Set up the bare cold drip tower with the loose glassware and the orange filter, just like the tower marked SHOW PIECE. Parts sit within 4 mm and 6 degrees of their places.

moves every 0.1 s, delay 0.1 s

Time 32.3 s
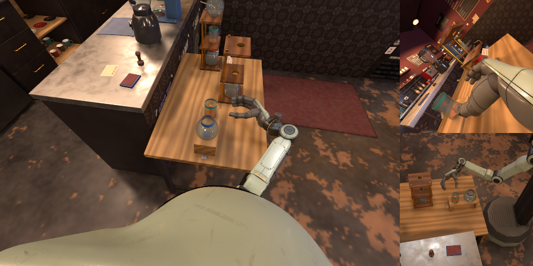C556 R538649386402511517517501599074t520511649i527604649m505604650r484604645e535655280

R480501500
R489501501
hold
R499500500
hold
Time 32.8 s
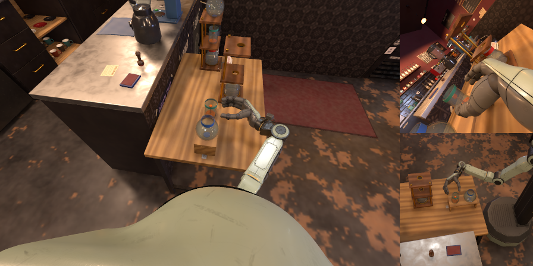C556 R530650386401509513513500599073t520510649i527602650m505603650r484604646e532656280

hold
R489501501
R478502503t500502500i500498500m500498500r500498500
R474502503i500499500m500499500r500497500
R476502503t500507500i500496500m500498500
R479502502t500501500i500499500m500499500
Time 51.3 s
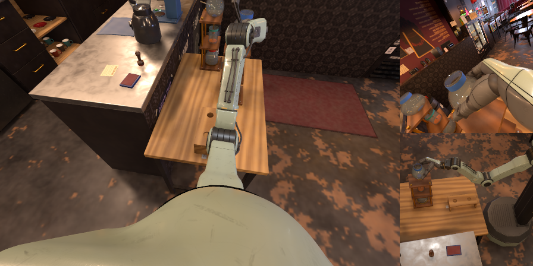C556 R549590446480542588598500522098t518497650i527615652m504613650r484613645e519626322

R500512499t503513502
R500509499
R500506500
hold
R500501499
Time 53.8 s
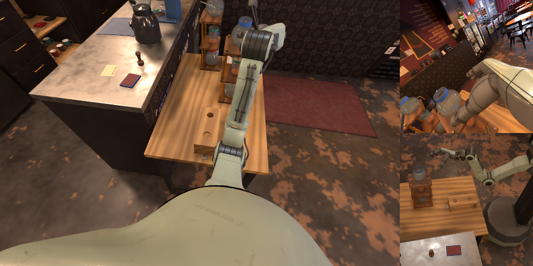C556 R556581417480542588598500522115t520487647i527623650m505626650r484626645e525634314

hold
hold
hold
hold
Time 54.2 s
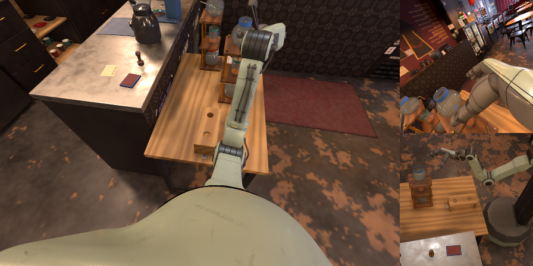C556 R556581417480542588598500522115t520487647i527623650m505626650r484626645e525634314

hold
hold
hold
hold
hold
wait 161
done
